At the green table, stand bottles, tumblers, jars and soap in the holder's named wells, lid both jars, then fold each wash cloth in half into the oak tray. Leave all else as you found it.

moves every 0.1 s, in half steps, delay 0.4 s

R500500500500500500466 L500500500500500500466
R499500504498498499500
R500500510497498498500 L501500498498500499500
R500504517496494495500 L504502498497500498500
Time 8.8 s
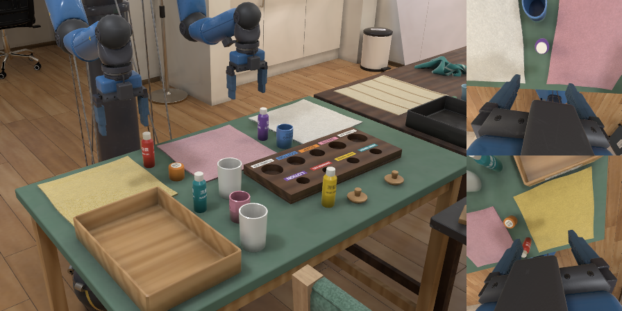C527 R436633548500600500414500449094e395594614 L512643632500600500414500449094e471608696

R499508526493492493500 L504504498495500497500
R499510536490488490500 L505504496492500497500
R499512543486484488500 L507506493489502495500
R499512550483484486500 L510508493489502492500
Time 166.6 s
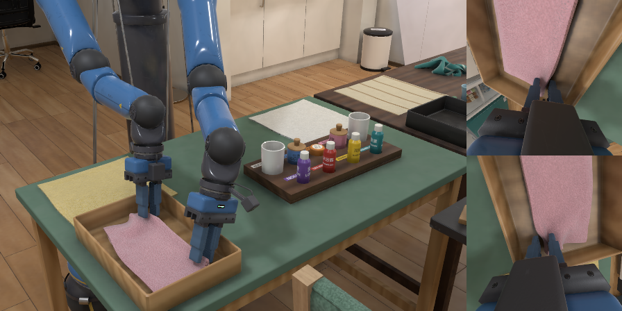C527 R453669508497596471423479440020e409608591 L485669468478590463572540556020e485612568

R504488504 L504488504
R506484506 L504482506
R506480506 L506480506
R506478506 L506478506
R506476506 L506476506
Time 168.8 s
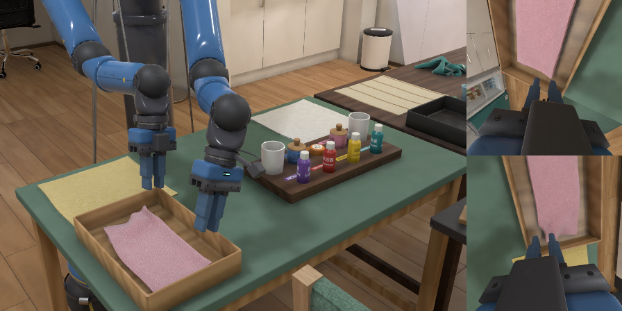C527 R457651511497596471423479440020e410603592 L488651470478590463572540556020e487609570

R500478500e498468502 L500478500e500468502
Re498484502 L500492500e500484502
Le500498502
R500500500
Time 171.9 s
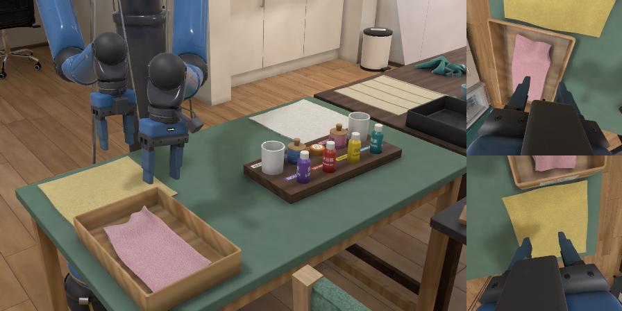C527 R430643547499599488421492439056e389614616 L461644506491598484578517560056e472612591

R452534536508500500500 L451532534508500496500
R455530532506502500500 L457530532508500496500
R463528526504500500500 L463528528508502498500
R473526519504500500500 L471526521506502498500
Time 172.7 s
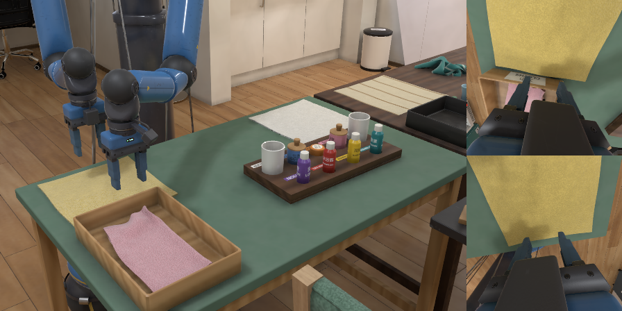C527 R408656564500600499421499439056e375621634 L440657523499600498579502561056e465615599

R500528500 L500528502
R500526500 L500526502
R500520500 L500520500
R500512500 L500512500
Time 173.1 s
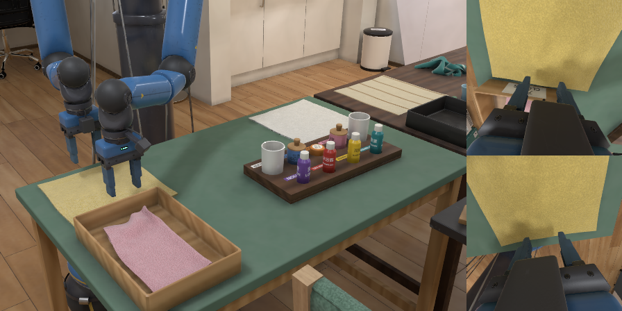C527 R405663567500600500421500439056e373622637 L437663526500600499579500561056e464616600

R500506500 L500506500
hold
hold
hold
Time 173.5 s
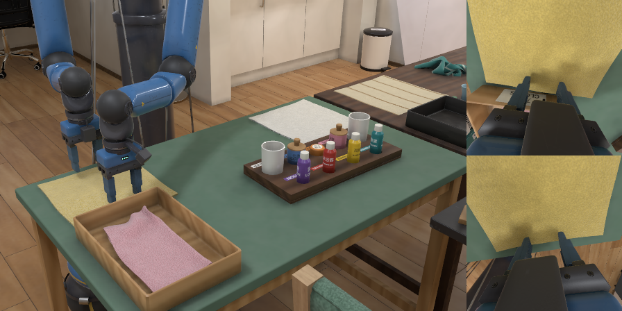C527 R405668567500600501421500439056e373622638 L437668526500600499579500561056e464616601

R500504500 L500504500
R500512500 L500510500
R500516500 L500514500
R500516502 L500514500
R500512502 L500512502
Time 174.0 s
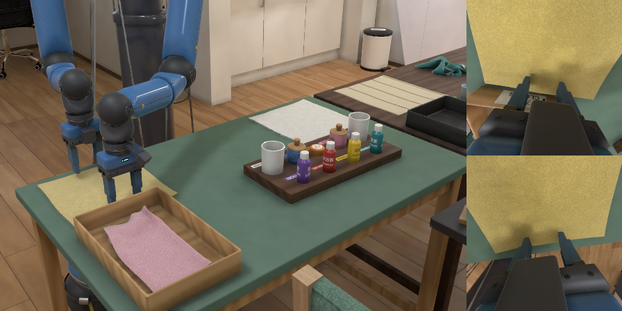C527 R405669567500600500421500439056e373622639 L437670526500600499579501561056e464616601

R500508500 L500510502
R500508500 L500506500
R500508500 L500506500
L500508500502500500500
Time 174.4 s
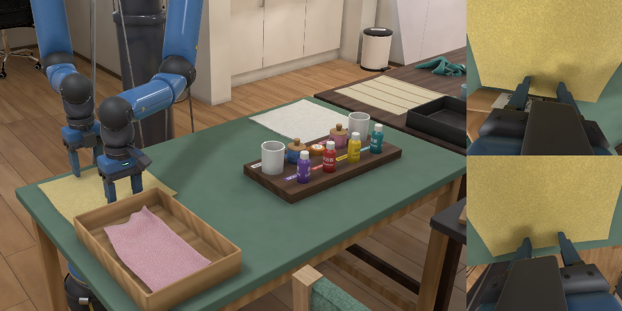C527 R405672567500600500421500439056e373622639 L437672526500600499579501561056e464616601

hold
hold
R500506500502500500497 L500506500500500500497
hold
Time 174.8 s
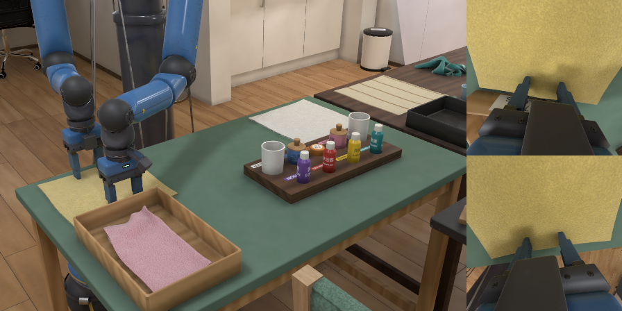C527 R405674567500600500421500439056e373622639 L437674526500600499579501561056e464616601

hold
R500506500500500500500 L500506500500500500497
R500506500500500500497
L500506500502500500497
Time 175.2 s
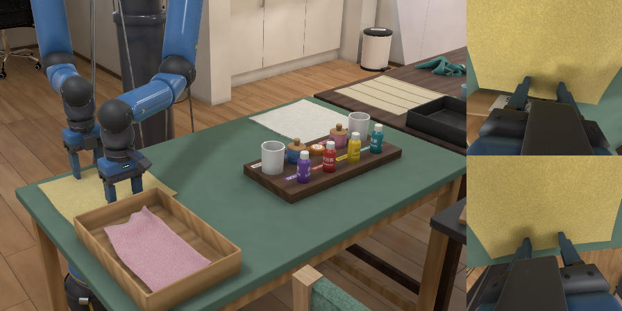C527 R405674567500600500421500439056e373622639 L437674526500600499579500561055e464616601

R500506500500500500497
L500506500500500500497
R500506500502500500497
L500506502500500500497
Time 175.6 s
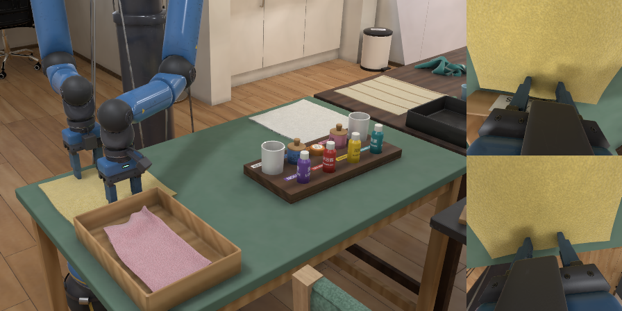C527 R405674567500600500421500439052e373622639 L437674526500600499579500561050e464616601

R500506500500500500497
L500506500502500500497
R500506500500500500497
L502506500500500500497
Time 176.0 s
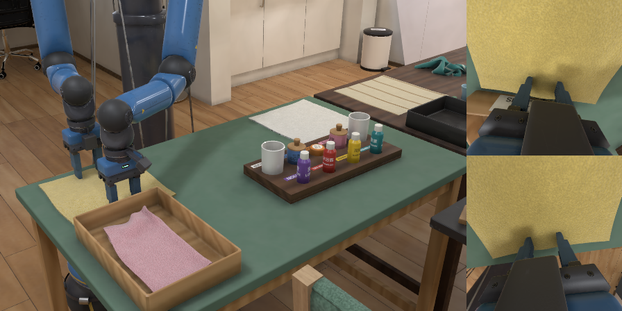C527 R405674567500600500421500439048e373622639 L437674526500600499579500561048e464616601

R500506500502500500497
L500506500500498500497
R500506500500500500497
L502506500502500500497
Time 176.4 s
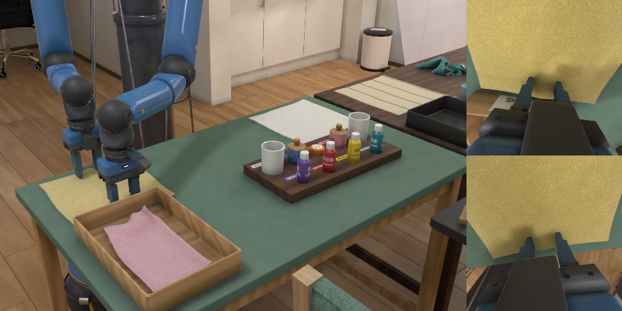C527 R405674567500600500421500439044e373622639 L437674526500600500579500561043e464616601

R500506500500500500497
L500506500500500500497
R500506502502500500497
L502506502500500500497
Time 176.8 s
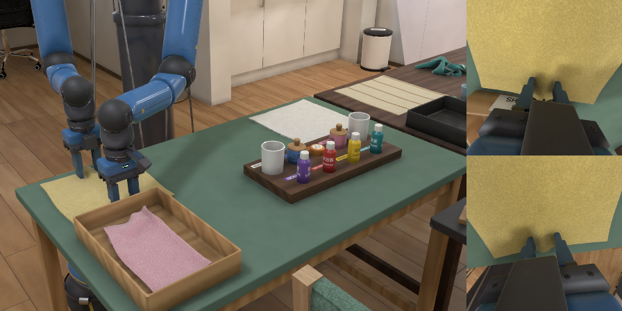C527 R405674567500600500421500439040e373622639 L437674526500600499579500562037e464616601

R498506500500500500497
L500506500502500500497
R500506502500500500497
L500506500500500500497
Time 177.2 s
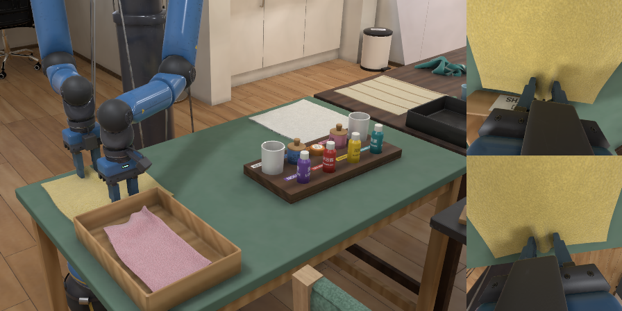C527 R405674567500600500421500439036e373622639 L437674526500600499579500562033e464616601

R498506500502500500497
L502506500500500500497
R500506502502500502497
L500506500500500500497
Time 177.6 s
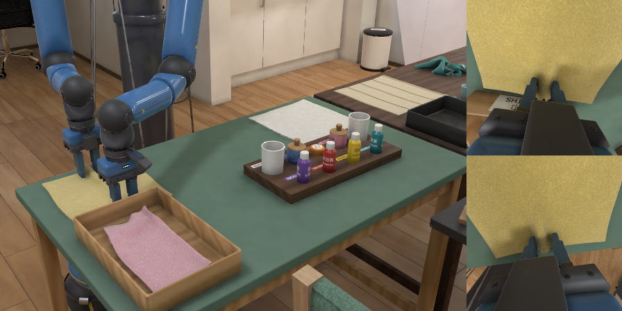C527 R405674567500600500421500439032e373622639 L437674526500600500579500562029e464616601

R498506500500500500497
L502506500500500500497
R500506502500500500497
L500506500502500500497
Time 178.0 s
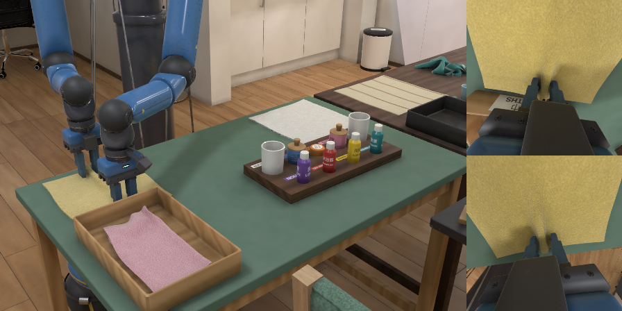C527 R405674567500600500421500439028e373622639 L437674526500600499579500562025e464616601

R498506500502500500497
L500506500500500500497
R500506502502500500497
L500506500500502500497
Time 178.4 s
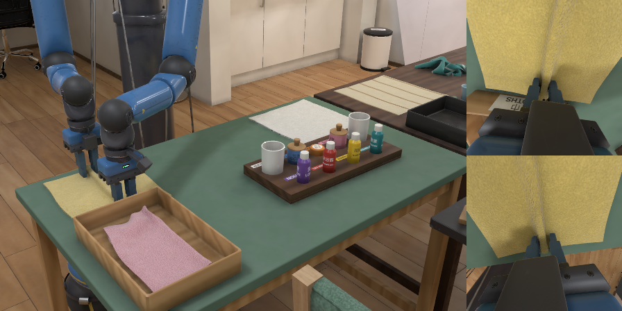C527 R405674567500600500421500439023e373622639 L437674526500600499579500562020e464616601

R498506500500500500497
L502506502500500500497
R500506502500500502497
L500506500502500500497
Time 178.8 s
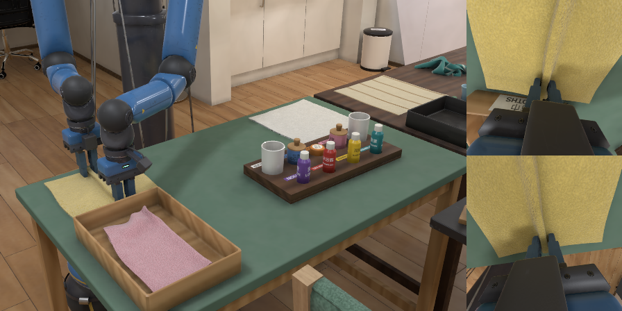C527 R405674567500600500421500439019e373622639 L437674526500600499579500562016e464616601

R498506500502500500497
hold
hold
hold
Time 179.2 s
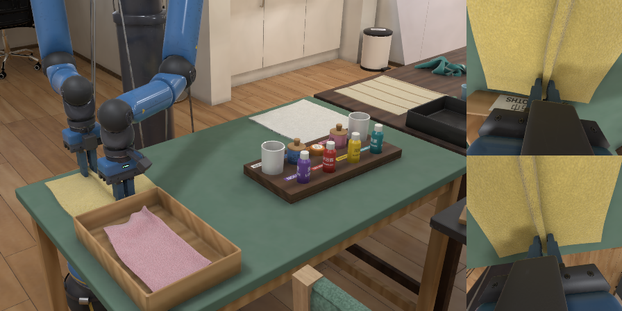C527 R405674567500600500421500439015e373622639 L437674526500600499579501561014e464616601

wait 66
R500500502500500500496 L500502500500500500497
R500494502498500502500 L500496500498500500497
R498486500498500502500 L500486500498500502497
R498476500496500502500 L502476500498500504497
R500466500494500502500 L502468502496500504500
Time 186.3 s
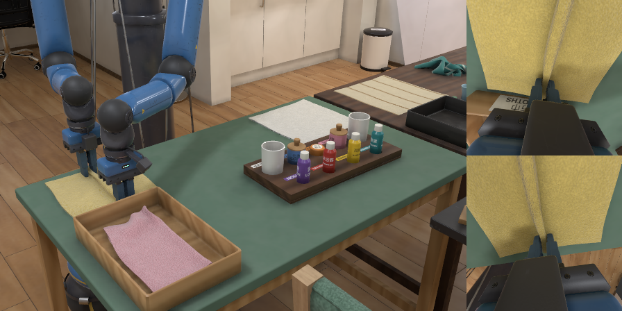C527 R405674567500600500421500439014e373622639 L437674526500600500579500561013e464616601

R500462502494500502497 L500462500496500506497
R500462502494500502500 L500460500496500506500
R500462500494500502497 L500462500496500504500
R500462500494500504500 L500462500496500506500
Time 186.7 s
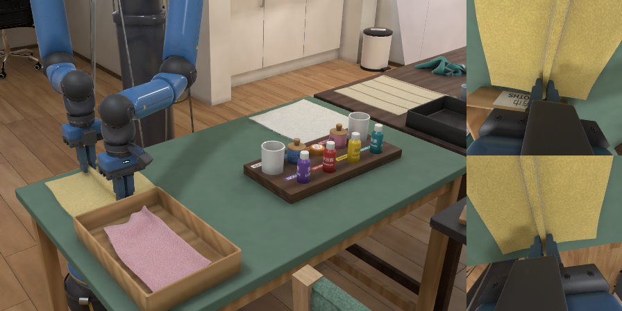C527 R405671566499600498421498439012e372622639 L437671526499600498579502561012e464616602

R500460500496500504500 L500460498494500506500
R500458500494500502500 L502456500492500504500
R500458500490500500500 L502450500490500504500
R500462500486500499500 L500440500484500503500
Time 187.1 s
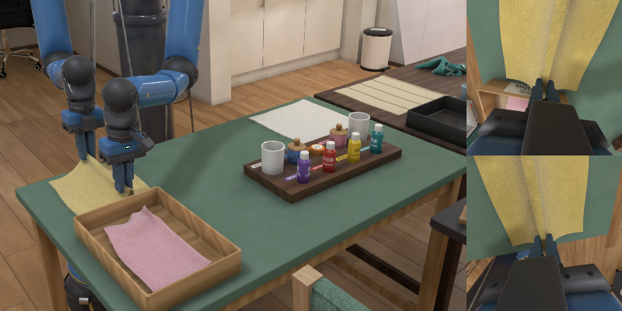C527 R405661567497600493421493439011e372622640 L437661526494600495579508561011e465617603

R502464498482500497500 L498432500480500499500
R502466498480500493500 L498432500478502497500
R502468498480500493500 L500432498478502497500
R504468490482502495500 L502438494480502497500
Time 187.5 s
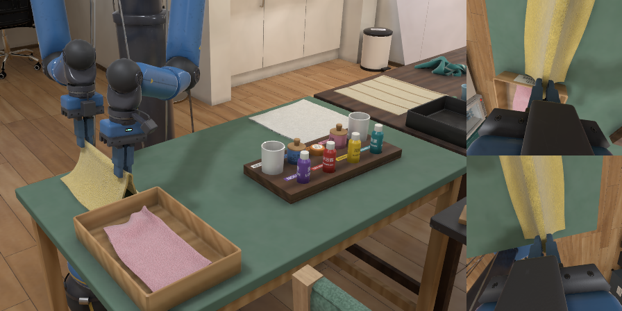C527 R405652567496599486421488440011e373622640 L437650526490599488578516560011e466617605

R505470484488502497500 L503448488484502499500
R509470476492500500500 L509458476490500500500
R513470467 L512466465494500502500
R516474457498500500500 L514474457494500502500
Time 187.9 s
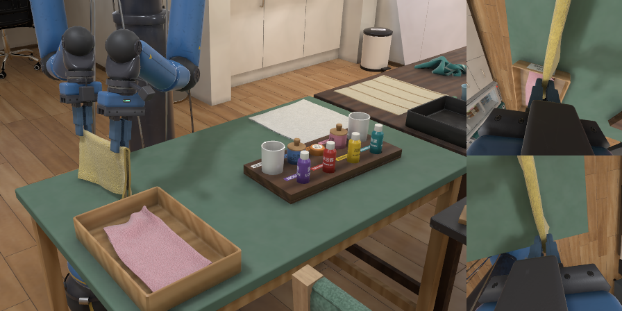C527 R406644566500596472420483442011e370623645 L437635526491595471579524556011e466618608

R518478449 L516478449496500502500
R518480447 L520480447496500502500
R518480445 L520480445
R518480445 L518482445496500500500
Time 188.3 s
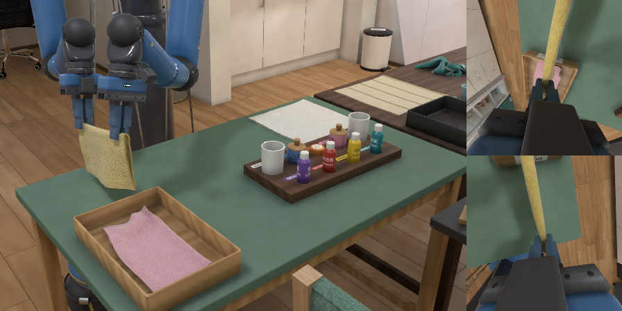C527 R408637560500594466420480443011e373622641 L439626520490593464579529553011e466617604

R520480447 L518480445496500500500
R520480447 L520480445496500502500
R518480445 L520482445
R518478445 L520484445498500502500
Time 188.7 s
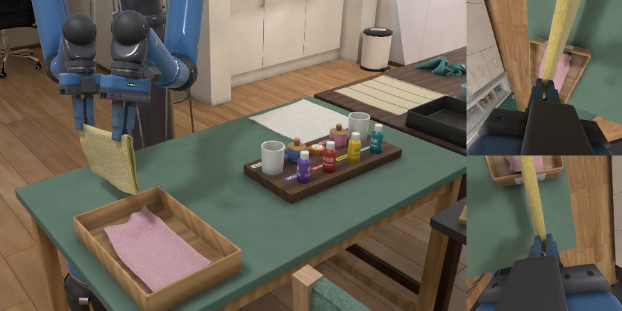C527 R412633547500594466420480443011e379620629 L443622507489592462579531553011e466614595

R518476447502500502500 L520484445500500504500
R518476447504500504500 L520486445500500506500
R520474447506500506500 L520488445502500506500
R520472447506500506500 L520490445504500506500
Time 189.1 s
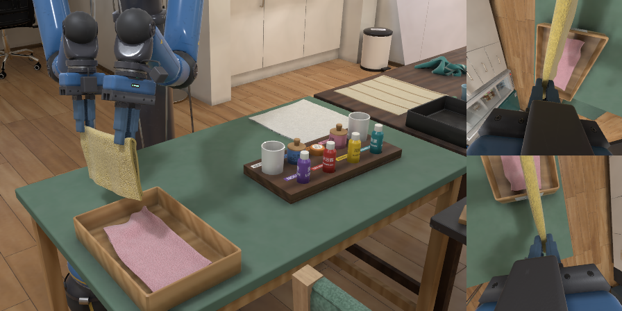C527 R416629535500594466420480443011e384616617 L447618495488591460579533552011e466609586

R518472447506500506500 L522490445502498506500
R518472447506500506500 L522490445502498506500
R518470447506500506500 L520490445504500508500
R518472447506500506500 L520490445504500508500
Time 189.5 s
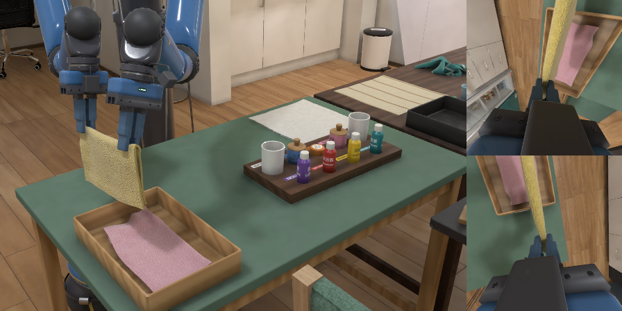C527 R420623523497595470421480443011e390609604 L451615483484591462577535552011e468602576

R520472447506500506500 L520490445502498506500
R518474447506500504500 L518490447502498504500
R516476451504500504500 L518488449500498504500
R516480457502500502500 L516488455500498504500
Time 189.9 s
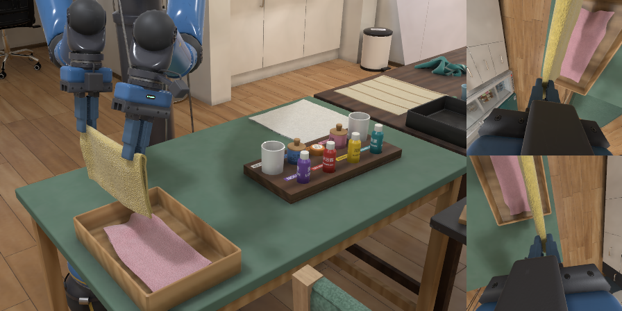C527 R424618512493597475421479442011e396598591 L455614472480591465576537554011e471592566

R514484463502500502500 L514488463
R511486468 L513490469498500500500
R509488476 L509492476
R505492484 L505492484498498500500
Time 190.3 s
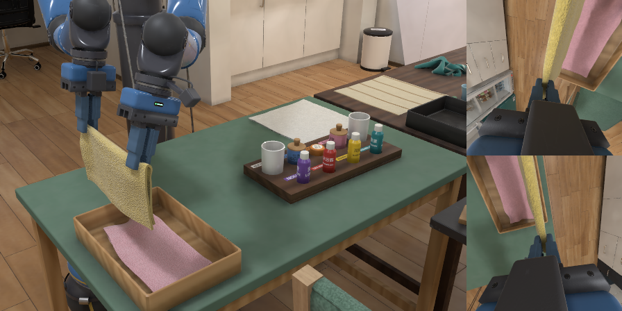C527 R428612499489597480422479440011e401583580 L460612458476591466573539556011e474580556

R503496488 L504494490
L502498496
L500498498498500500500
hold
